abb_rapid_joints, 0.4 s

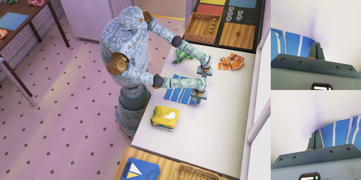R joints 48 -19 3 58 120 123 55, 568 -99 841, 2 -1 -100, -100 1 -2, 2. L joints 56 9 -46 63 76 -116 -17, 567 120 839, 4 0 -100, 100 0 4, 2. Torso joints 347. Base. Camera 642 -1105 2279, -30 54 -79, 93 35 -11
T_ROB_R: MoveAbsJ [48.2,-18.9,3.3,58.1,119.9,123.4,54.9], vmax, fine, tool0;
T_ROB_R: g_MoveTo 1.8;
T_ROB_L: MoveAbsJ [55.9,8.9,-46.1,62.7,75.7,-115.5,-17.2], vmax, fine, tool0;
T_ROB_L: g_MoveTo 2.2;
Set_torso [347.1];
Set_base [0.0,0.0,0.0];

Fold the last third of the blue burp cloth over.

T_ROB_R: MoveAbsJ [41.9,-10.8,-13.5,78.9,119.5,145.0,49.1], vmax, fine, tool0;
T_ROB_R: g_MoveTo 3.2;
T_ROB_L: MoveAbsJ [52.5,14.4,-45.7,81.8,82.9,-127.2,-3.1], vmax, fine, tool0;
T_ROB_L: g_MoveTo 4.2;
Set_base [0.0,-0.1,0.0];
